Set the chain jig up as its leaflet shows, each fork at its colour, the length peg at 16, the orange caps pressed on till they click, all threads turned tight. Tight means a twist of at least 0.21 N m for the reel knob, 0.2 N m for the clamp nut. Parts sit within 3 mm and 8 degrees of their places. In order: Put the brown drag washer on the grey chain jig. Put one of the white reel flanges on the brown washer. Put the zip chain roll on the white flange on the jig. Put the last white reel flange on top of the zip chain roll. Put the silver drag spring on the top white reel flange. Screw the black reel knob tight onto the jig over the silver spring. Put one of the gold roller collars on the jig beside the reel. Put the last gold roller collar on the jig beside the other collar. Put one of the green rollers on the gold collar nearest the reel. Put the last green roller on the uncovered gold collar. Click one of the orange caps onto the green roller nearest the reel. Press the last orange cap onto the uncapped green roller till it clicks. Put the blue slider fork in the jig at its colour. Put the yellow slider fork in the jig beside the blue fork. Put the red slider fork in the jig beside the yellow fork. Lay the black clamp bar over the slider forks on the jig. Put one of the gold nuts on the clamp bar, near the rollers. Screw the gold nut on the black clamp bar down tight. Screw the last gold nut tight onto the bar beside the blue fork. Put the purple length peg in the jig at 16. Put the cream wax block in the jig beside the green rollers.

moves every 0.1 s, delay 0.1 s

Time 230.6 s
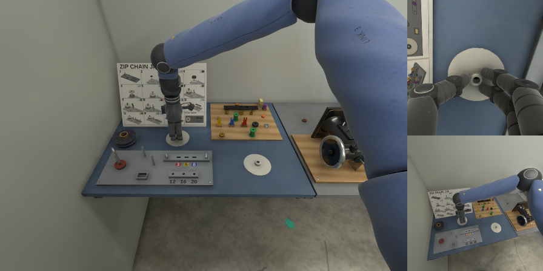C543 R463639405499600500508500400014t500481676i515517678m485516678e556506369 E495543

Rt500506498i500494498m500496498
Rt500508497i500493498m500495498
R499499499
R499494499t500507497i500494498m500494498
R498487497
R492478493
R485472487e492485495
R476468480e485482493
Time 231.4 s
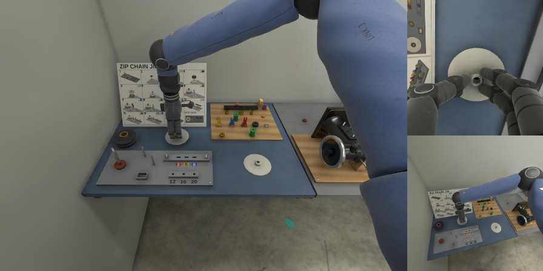C543 R462635403499600500508500400012t500482676i515516678m485516678e556503368 E495543

R469468474e480483493
R465471471t500504499i500496499m500496499e477486494
R464472470e475487494
R463474469e474489494
R463476469e473490493
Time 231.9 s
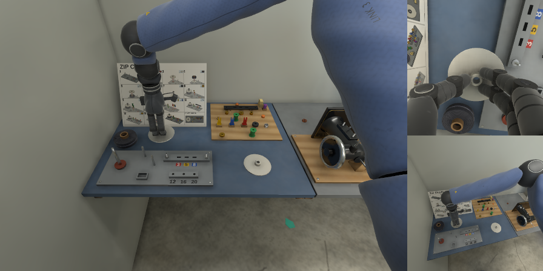C543 R447620391500600500508500400012t500481676i515516678m485516678e546494365 E495543

R462477469e472491493
R462479468e470492492
R461480468e469493492
R460483467e468495492
R461489467e467498492
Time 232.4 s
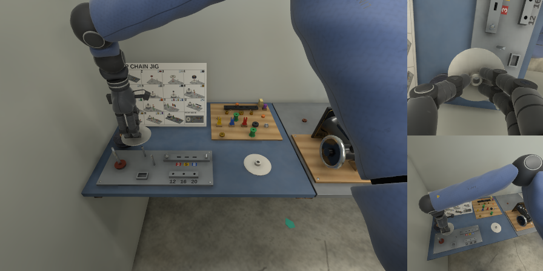C543 R428609375500600500508500400012t500481676i515516678m485516678e531488360 E495543

R463495469e467501493
R472504477e475506497
R483510486
R494510493
R499503498
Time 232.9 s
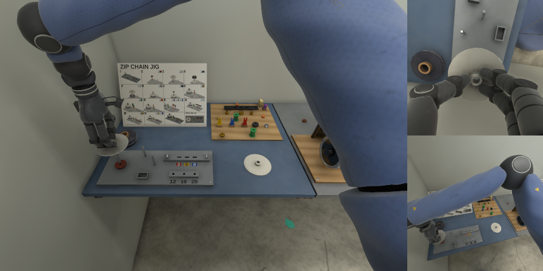C543 R412608362500600500508500400012t500481676i515516678m485516678e517488357 E495543

hold
R500498499
hold
hold
R500499499501500500500
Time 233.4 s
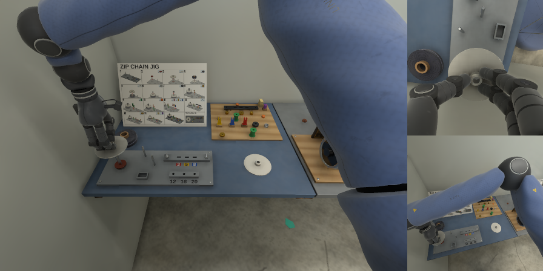C543 R412609362500600500508500400012t500481676i515516678m485516678e516489357 E495543

R500500498
R499501498501500499500
R499502499501500499500
R499505499
R500509498
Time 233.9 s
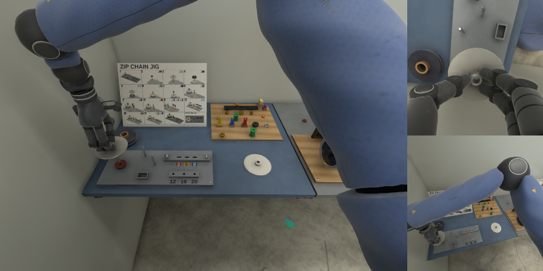C543 R412610362501600501508501400012t500481676i515516678m485516678e515489357 E495543

R500510499
R500511499
R500515499
R500520498
R499522499
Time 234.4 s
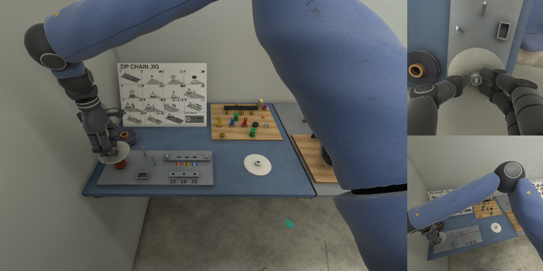C543 R412618362501600501508501400012t500481676i515516678m485516678e514493359 E495543

R499524499
R500525499e495515505
R500523499t500506498
R500519499t500507497m500496498
R500515499i500496498
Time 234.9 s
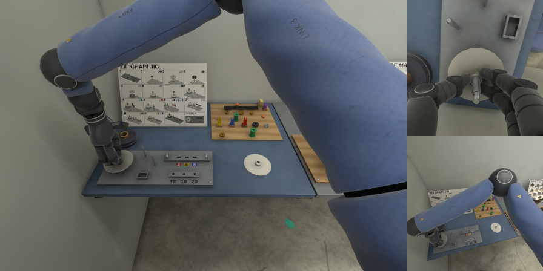C543 R412630362501600501508501400012t500481676i515516678m485515678e512500361 E495543

R500507499
Ri500495498
Rm500495499
R499499499
Rt500505498i500496499m500496499
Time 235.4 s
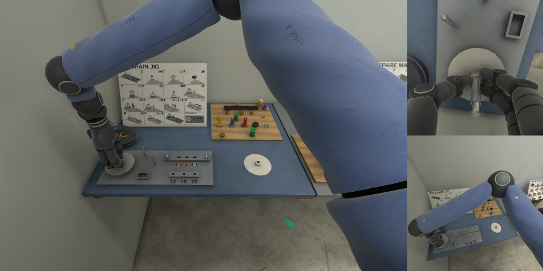C543 R412633362501600501508501400012t500482676i515516678m485515678e512503362 E495543

Rt500502500i500499500m500499500
R500498499t500499500i500501500m500501500
Rt500498500i500502500m500503500
R500496499t500497500i500504500m500504500
R499486499t500496500i500505500m500505500
R499474499t500490500i500511500m500512500
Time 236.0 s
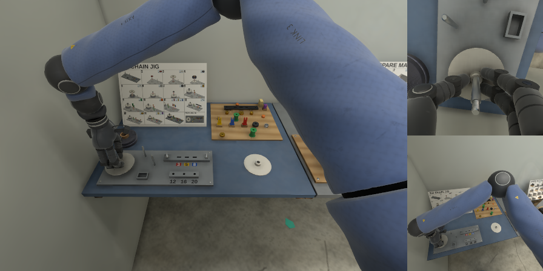C543 R412632362501600501508501400018t500478676i515519678m485519678e512503362 E495543

R500461499i500510500
R500453499t500494500e508472490
R499448502e507469487
R498449505t500499500e506472487
R496454516e503478489
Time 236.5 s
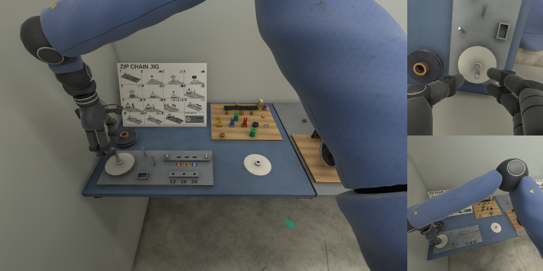C543 R412610362500600502508502400038t500469677i515530678m485530678e515490358 E495543

R495462528e498484491
R492480539499500500500e491496495
R490500545e486509500
R490517545e483520505
R492527542e482525507
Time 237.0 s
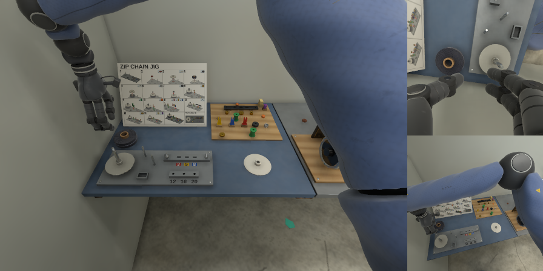C543 R409599378500600500508500400039t500469677i515530678m485530678e513484354 E495543

R493534537e482528508
R493539532500500501500e483531509
R494542526
R496544520
R498537512
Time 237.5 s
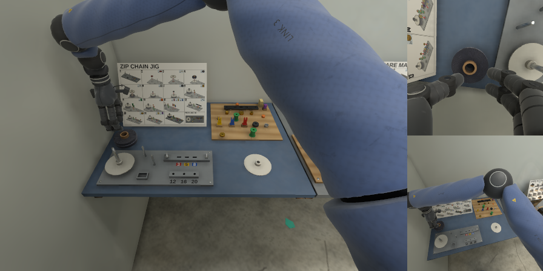C543 R405619398500600498508498400039t500469677i515530678m485530678e504498358 E495543

R499527505
R500514500
hold
R500499499
hold
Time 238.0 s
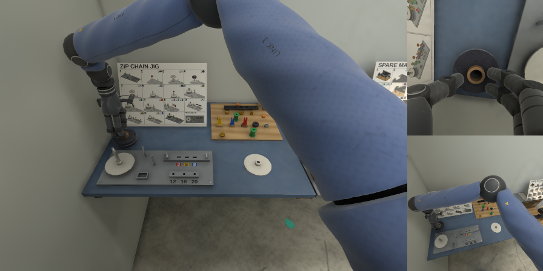C543 R405629400499600499508499400039t500469677i515530678m485530678e502506360 E495543

R500500499
R500506499
R500511499
R500512499
R500508499
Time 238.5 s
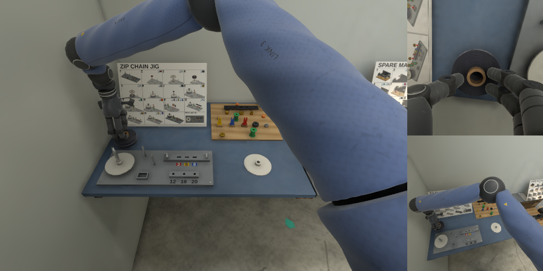C543 R405632401499600499508499400039t500469677i515530678m485530678e502508361 E495543

hold
hold
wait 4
R501499499
hold
hold
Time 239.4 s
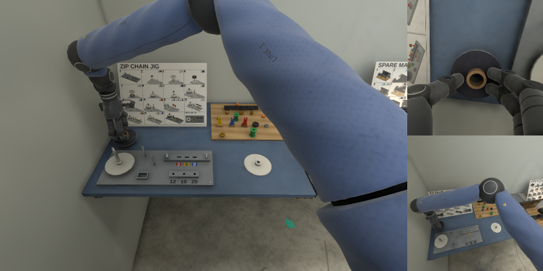C543 R405634401499600500508500400039t500469677i515530678m485530678e502510361 E495543

hold
Rt500505500i500495500m500495500
hold
Rt500505500i500495500m500495500
Rt500505500i500495500m500495500
Rt500501500i500495500m500499500
Rt500502499i500499499m500498499
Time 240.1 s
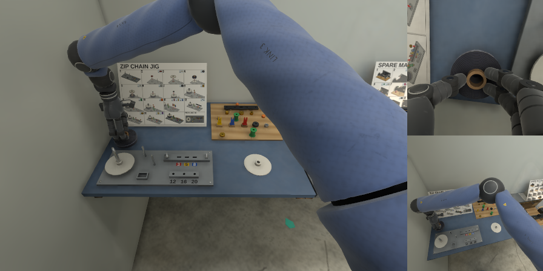C543 R405633401499600500508500400029t500474677i515525678m485525678e502510361 E495543

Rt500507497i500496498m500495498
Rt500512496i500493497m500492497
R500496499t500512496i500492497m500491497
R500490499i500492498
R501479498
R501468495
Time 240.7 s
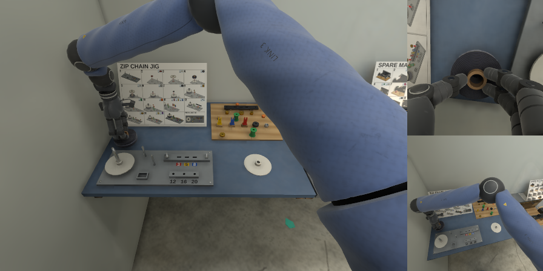C543 R405632401499600500508500400026t500475676i515524677m485524678e502509361 E495543

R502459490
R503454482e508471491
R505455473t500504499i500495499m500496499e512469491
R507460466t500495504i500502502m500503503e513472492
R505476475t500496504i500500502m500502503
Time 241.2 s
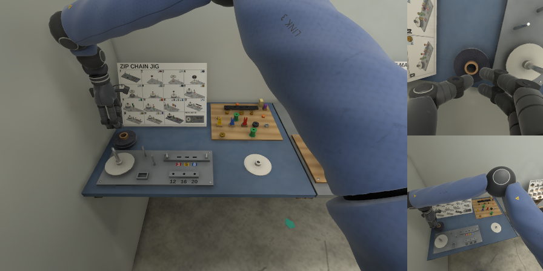C543 R406612394499600500508500400007t500486672i515516676m485516675e508495357 E495543

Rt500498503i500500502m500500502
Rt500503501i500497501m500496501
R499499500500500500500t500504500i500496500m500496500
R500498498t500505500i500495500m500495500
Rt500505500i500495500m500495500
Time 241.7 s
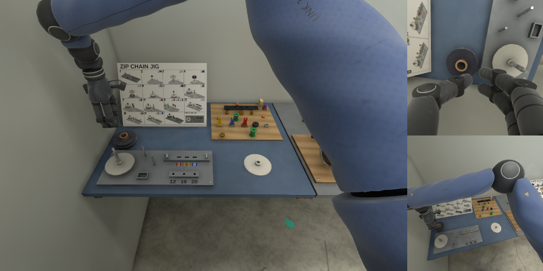C543 R407607388499600500508500400008t500485677i515515678m485515678e511490356 E495543

Rt500505500i500495500m500495500
R499501501t500490500i500509500m500508500
R498506504t500480500i500519500m500518500
R498513507501500500500t500481500i500519500m500518500
R497520510
